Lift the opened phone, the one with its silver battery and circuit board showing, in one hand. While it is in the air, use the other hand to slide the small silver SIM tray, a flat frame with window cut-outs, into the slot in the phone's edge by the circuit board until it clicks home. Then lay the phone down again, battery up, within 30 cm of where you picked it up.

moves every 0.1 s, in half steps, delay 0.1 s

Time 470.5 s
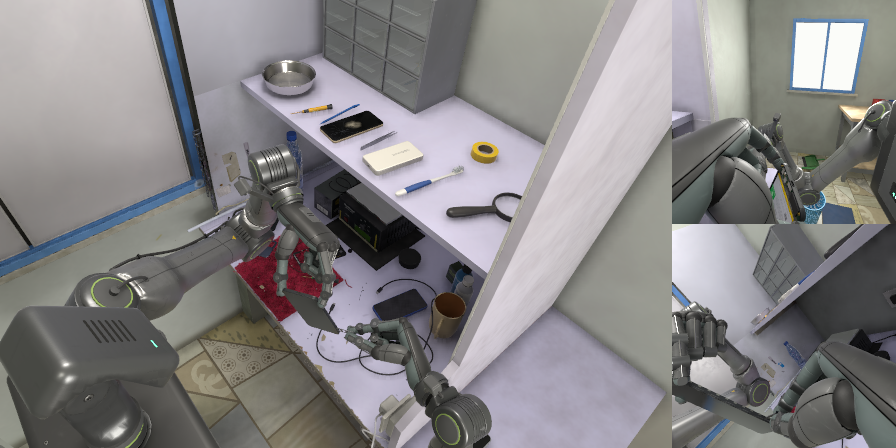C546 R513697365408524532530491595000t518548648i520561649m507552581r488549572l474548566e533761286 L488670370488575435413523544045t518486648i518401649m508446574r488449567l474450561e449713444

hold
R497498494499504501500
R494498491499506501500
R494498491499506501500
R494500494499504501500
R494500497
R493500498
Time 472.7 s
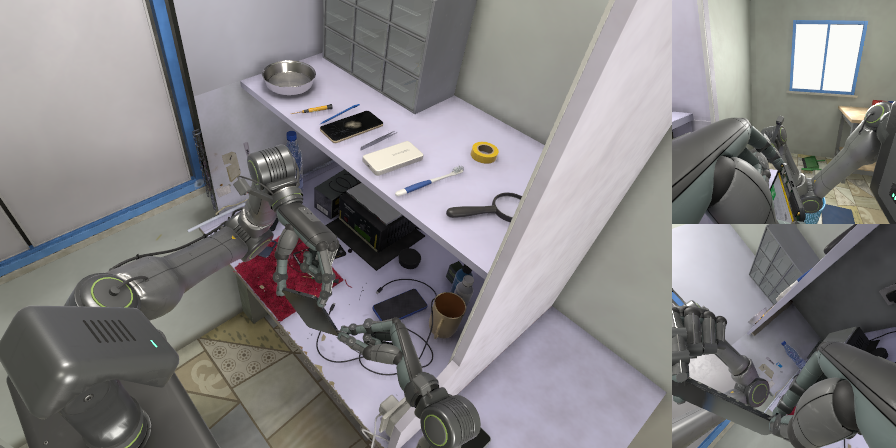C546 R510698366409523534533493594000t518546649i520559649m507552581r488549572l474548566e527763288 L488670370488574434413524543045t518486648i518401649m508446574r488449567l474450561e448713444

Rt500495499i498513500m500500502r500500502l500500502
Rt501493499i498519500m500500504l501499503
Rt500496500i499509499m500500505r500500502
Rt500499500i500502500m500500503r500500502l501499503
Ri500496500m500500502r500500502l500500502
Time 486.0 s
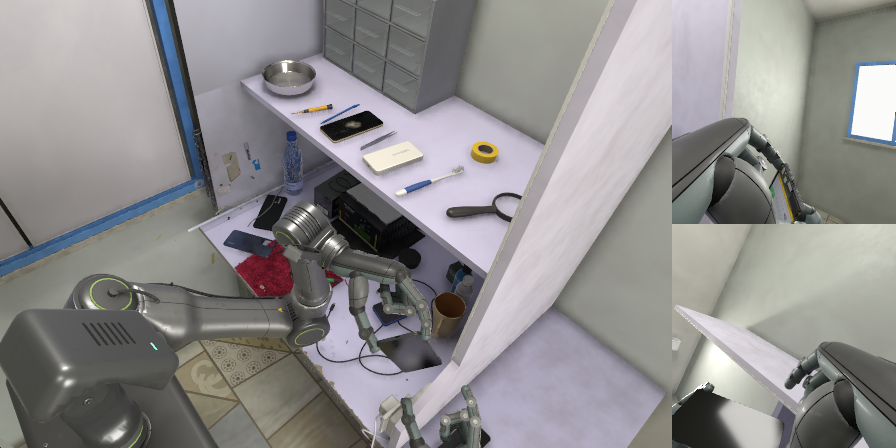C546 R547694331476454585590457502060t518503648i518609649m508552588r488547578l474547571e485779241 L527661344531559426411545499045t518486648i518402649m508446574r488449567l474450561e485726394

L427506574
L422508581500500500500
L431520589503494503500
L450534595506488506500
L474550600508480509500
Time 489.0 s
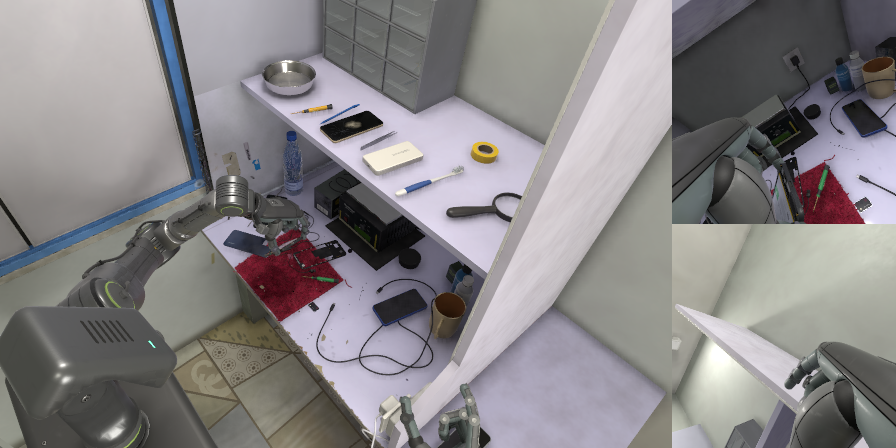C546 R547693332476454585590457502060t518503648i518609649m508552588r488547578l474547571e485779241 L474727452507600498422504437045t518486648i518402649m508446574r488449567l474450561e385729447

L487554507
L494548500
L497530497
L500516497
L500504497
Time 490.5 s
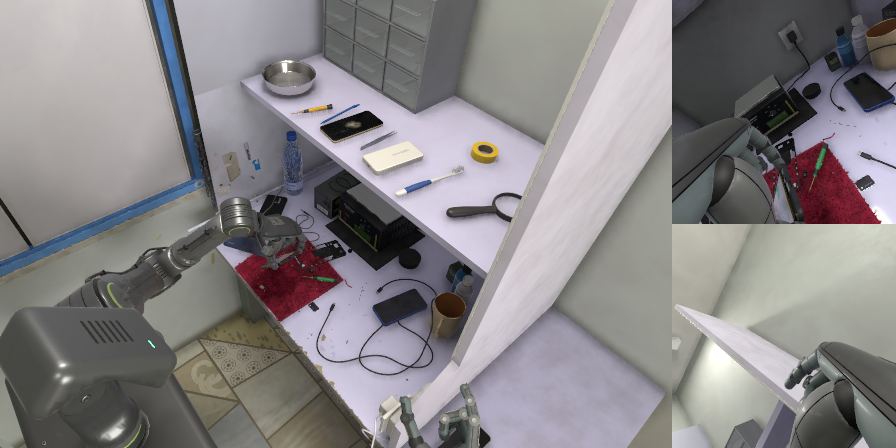C546 R547694332476454585590457502060t518503648i518609649m508552588r488547578l474547571e485779241 L474744451502600501424502435045t518486648i518402649m508446574r488449567l474450561e387745435

L522534471
L517528475
L517524475
L517526475
L520530472
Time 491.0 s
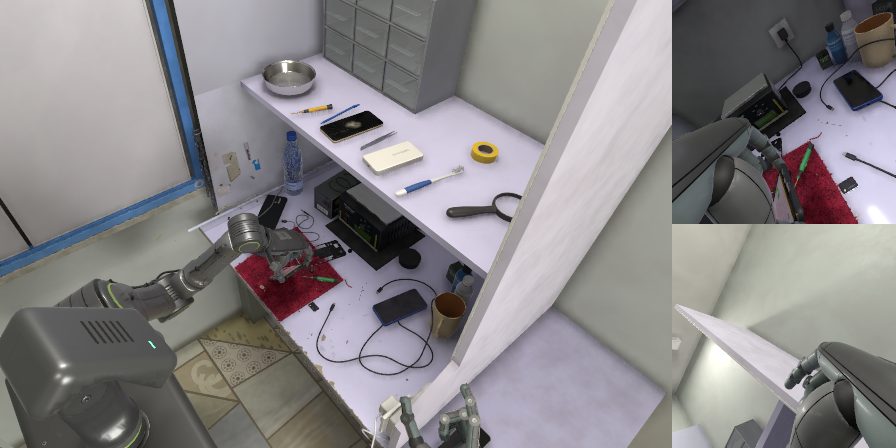C546 R547694332476454585590457502060t518503648i518609649m508552588r488547578l474547571e485779241 L478751446502600502424502435045t518486648i518402649m508446574r488449567l474450561e395756424

L523538469
L525544468
L525552468
L523558469
L520562472
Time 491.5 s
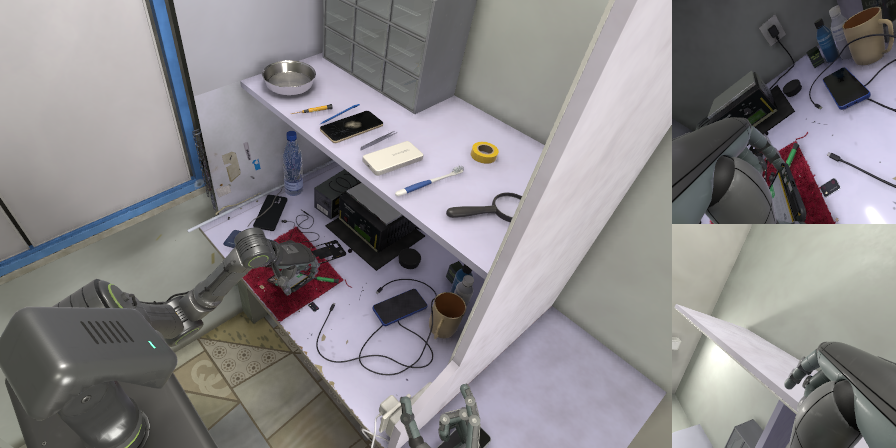C546 R547694331476454585590457502060t518503648i518609649m508552588r488547578l474547571e485779241 L482759441502600502424502435045t518486648i518401649m508446574r488449567l474450561e402765411

L519562476
L514560480
L510554485
L507548487
L504542490
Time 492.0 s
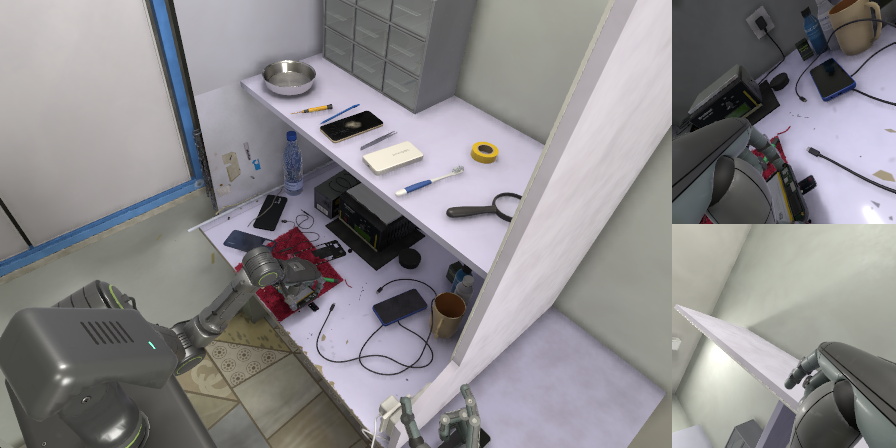C546 R547694331476454585590457502060t518503648i518609649m508552588r488547578l474547571e485779241 L486771437501600502424502435045t518486648i518401649m508446574r488449567l474450561e406772395

L503536494
L501528496
L500516497
L500508497
hold
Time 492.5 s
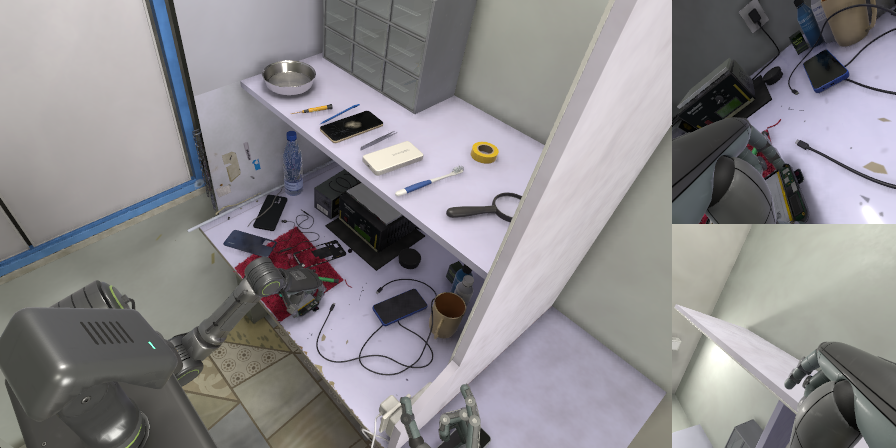C546 R547694331476454585590457502060t518503648i518609649m508552588r488547578l474547571e485779241 L487778436501600502424502435045t518486648i518401649m508446574r488449567l474450561e405775388

hold
hold
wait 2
Lt502477497i502523497
Lt501500500i500501500
Lt501500500i500500501
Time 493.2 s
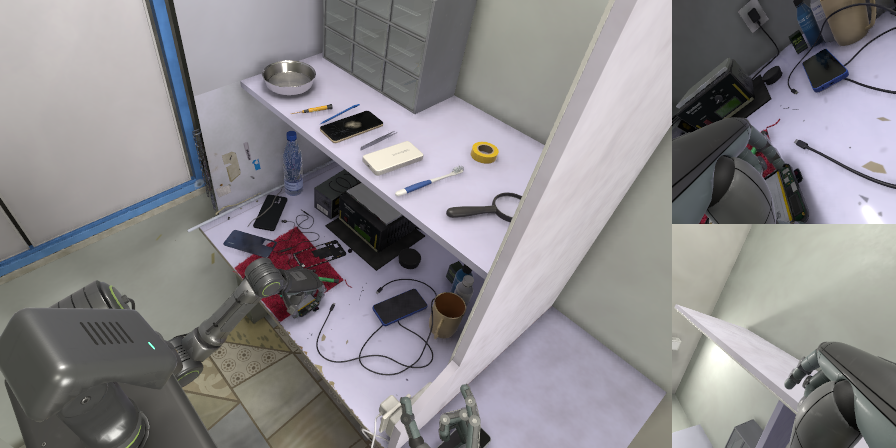C546 R547694331476454585590457502060t518503648i518609649m508552588r488547578l474547571e485779241 L487778436501600502424502435045t518486647i518401649m508446574r488449567l474450561e405775388

Lt501500500i500500501
Lt501500500i500500501
Lt501501501
Lt501505501i500496500m500500501r500500501l500500501
Lt500511501i500491499m500501506r500502505l500500503
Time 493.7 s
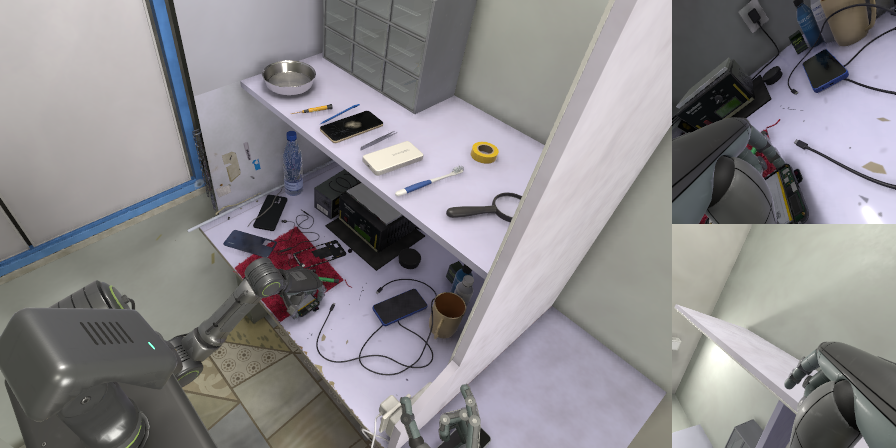C546 R547694331476454585590457502060t518503648i518609649m508552588r488547578l474547571e485779241 L487778436501600502424502435048t518488647i518398650m508446574r488449567l474450561e405775388

Lt500515500i500489499m500501507r500501504l501502506
Lt500514499i500493499m500500507r500502508l501503507
Lt500510499m500500507
Lt500506499m500501506r500501505l500500502
Lm500501505l501500502
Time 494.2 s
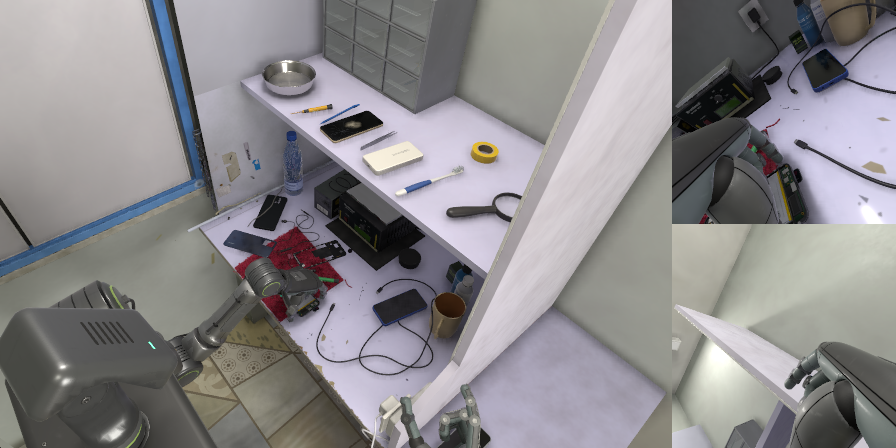C546 R547694331476454585590457502060t518503648i518609649m508552588r488547578l474547571e485779241 L487778436501600502424502435070t518505648i518388649m508447583r488452575l474453568e405775388

Lt499500500r500500502
L499494499t500498500
L499486499t500497500l500501501
L499472499t500496500
L499454499t500496500l500500501
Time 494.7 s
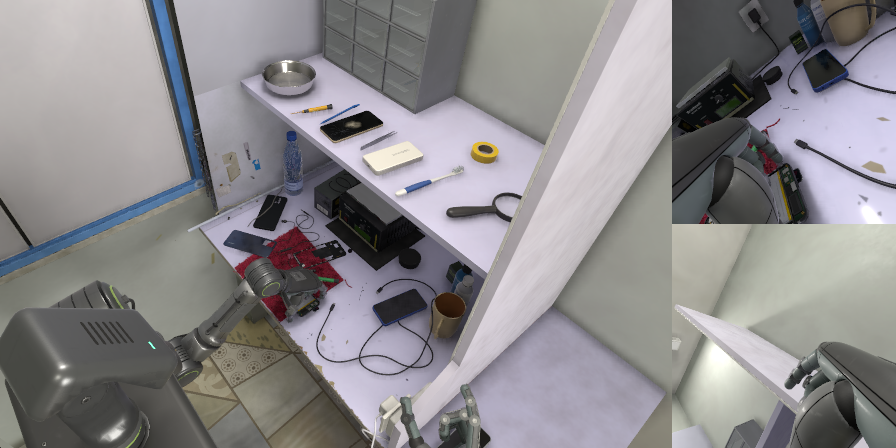C546 R547694331476454585590457502060t518503648i518609649m508552588r488547578l474547571e485779241 L487778435501600502424502435070t518505647i518388649m508448588r488452578l475453570e405775388

L500438500
L500422500
L500414500
L499410499
L499418499
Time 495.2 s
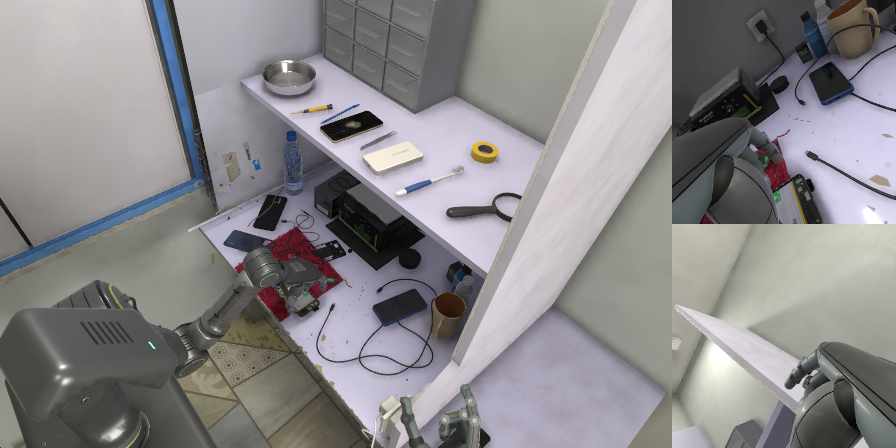C546 R547694331476454585590457502060t518503648i518609649m508552588r488547578l474547571e485779241 L487766436502600502424503435066t518501648i518388649m508448588r488452578l474453571e408771396

L499428499
L499446499
hold
hold
hold
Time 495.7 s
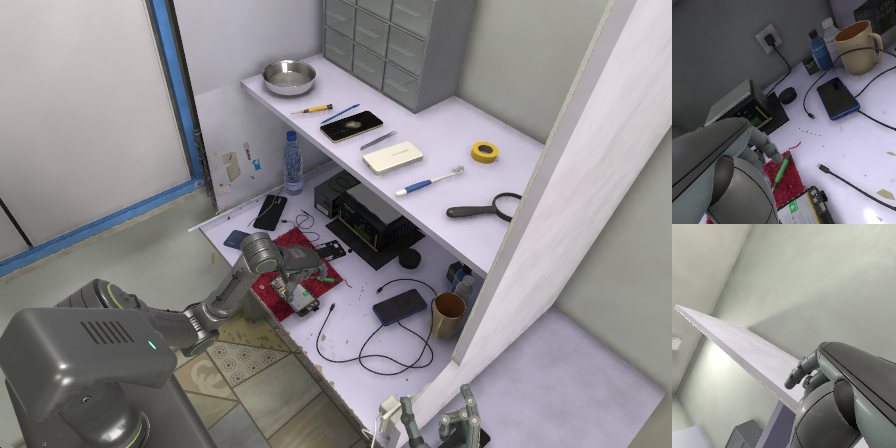C546 R547694331476454585590457502060t518503648i518609649m508552588r488547578l474547571e485779241 L487754435502600502424503435066t518501648i518388649m508448588r488452578l474453571e413766407

hold
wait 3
L501498499
L503498497
hold
hold
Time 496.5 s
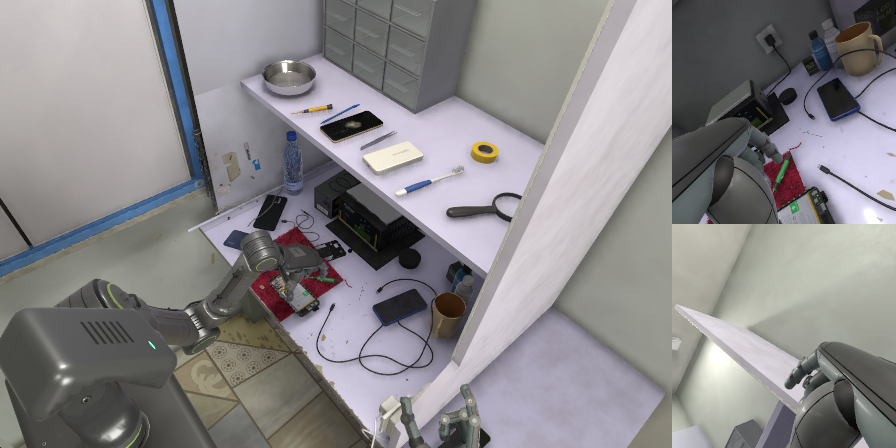C546 R547694331476454585590457502060t518503648i518609649m508552588r488547578l474547571e485779241 L487753435502600502424502435066t518501648i518388649m508448588r488452578l474453571e414765408

hold
hold
hold
hold
hold
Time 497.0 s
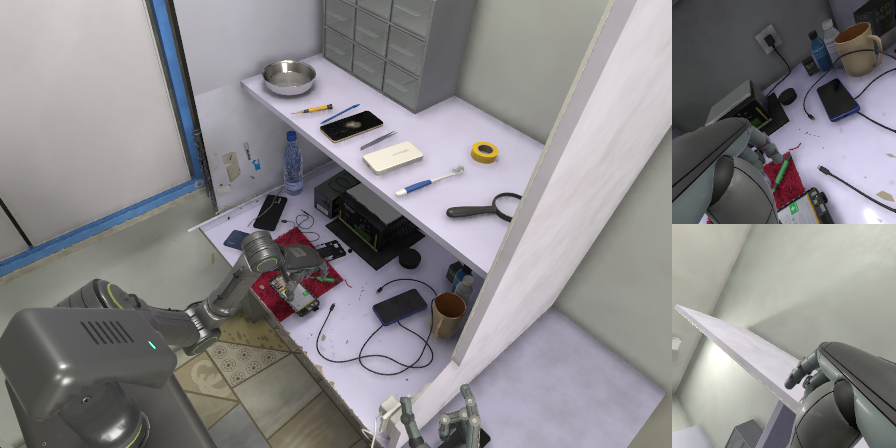C546 R547694331476454585590457502060t518503648i518609649m508552588r488547578l474547571e485779241 L487753435502600502424502435066t518501648i518388649m508448588r488452578l474453571e414766407

hold
hold
hold
hold
hold
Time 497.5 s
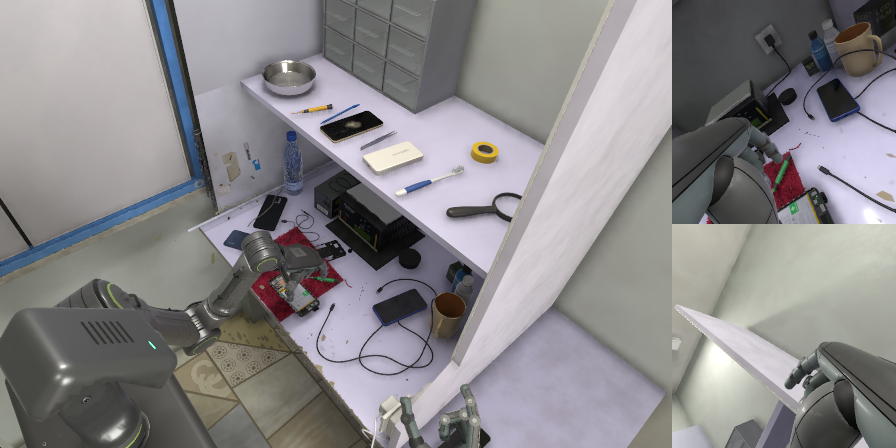C546 R547694331476454585590457502060t518503648i518609649m508552588r488547578l474547571e485779241 L487753435502600502424502435066t518501648i518388649m508448588r488452578l474453571e414766407

done
